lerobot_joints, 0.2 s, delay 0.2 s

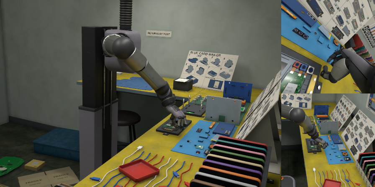R joints 103 55 38 124 27 61 -64, 434 -190 32, 0 0 -100, 95 -32 0, 7, tips 15 26 90, 15 54 92, 5 37 62, -8 33 55. Torso joints 806. Base. Camera 830 -1435 515, -42 88 -24, 90 44 4
{"j1.pos": 103.0, "j2.pos": 54.5, "j3.pos": 37.6, "j4.pos": 124.3, "j5.pos": 27.3, "j6.pos": 61.1, "j7.pos": -63.7, "grip.pos": 9, "thumb_x.pos": 14.6, "thumb_y.pos": 25.7, "thumb_z.pos": 90.4, "index_x.pos": 15.0, "index_y.pos": 53.8, "index_z.pos": 91.6, "middle_x.pos": 5.2, "middle_y.pos": 36.6, "middle_z.pos": 62.2, "ring_x.pos": -8.0, "ring_y.pos": 33.5, "ring_z.pos": 55.1, "t1.pos": 806.3, "forward.pos": 0.0, "left.pos": 0.0, "turn_left.pos": 0.0}

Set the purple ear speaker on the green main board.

{"j1.pos": 95.3, "j2.pos": 45.2, "j3.pos": 49.0, "j4.pos": 92.2, "j5.pos": 56.4, "j6.pos": 71.4, "j7.pos": -52.6, "grip.pos": 8, "thumb_x.pos": 14.8, "thumb_y.pos": 25.8, "thumb_z.pos": 90.4, "index_x.pos": 15.0, "index_y.pos": 53.4, "index_z.pos": 91.6, "middle_x.pos": 5.2, "middle_y.pos": 36.6, "middle_z.pos": 62.4, "ring_x.pos": -8.1, "ring_y.pos": 33.6, "ring_z.pos": 54.7, "t1.pos": 810.7, "forward.pos": 0.0, "left.pos": -0.1, "turn_left.pos": 0.0}
